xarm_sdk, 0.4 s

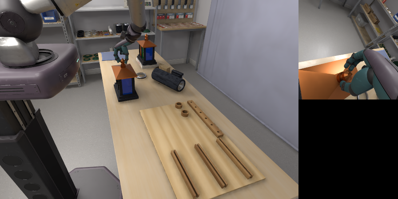R 284 445 221, 0 0 -100, -83 55 0, 33, tips 15 23 124, 24 71 125, 7 71 125, -10 40 66, -21 39 60. Base. Camera 367 -487 578, 7 82 -56, 100 -8 1
arm.set_servo_cartesian([283.6, 444.7, 221.3, -179.9, 0.0, -123.6])
arm.set_gripper_position(295)
arm.move_thumb(15.1, 22.7, 124.3)
arm.move_index(23.7, 70.9, 125.1)
arm.move_middle(6.5, 71.2, 124.9)
arm.move_ring(-10.1, 39.8, 66.2)
arm.move_little(-21.0, 38.7, 59.7)
base.move(0.0, 0.0, 0.0)

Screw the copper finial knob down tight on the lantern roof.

arm.set_servo_cartesian([285.5, 447.2, 222.2, -180.0, 0.3, -124.0])
arm.set_gripper_position(229)
arm.move_thumb(15.1, 27.2, 124.3)
arm.move_index(23.7, 66.9, 125.1)
arm.move_middle(6.5, 67.2, 124.9)
arm.move_ring(-10.1, 39.8, 66.1)
arm.move_little(-20.7, 38.6, 59.7)
base.move(-0.1, 0.0, 0.0)
